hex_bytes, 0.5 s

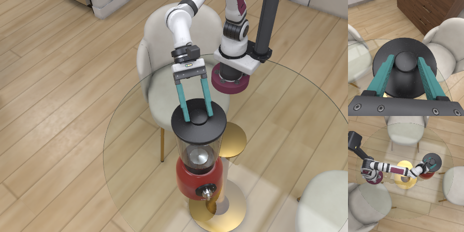R 19 632 473, 17 67 -72, -97 0 -23, 51. Camera 1030, -6 80 60, 100 7 0

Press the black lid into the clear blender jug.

78D7FA8618008008007D6
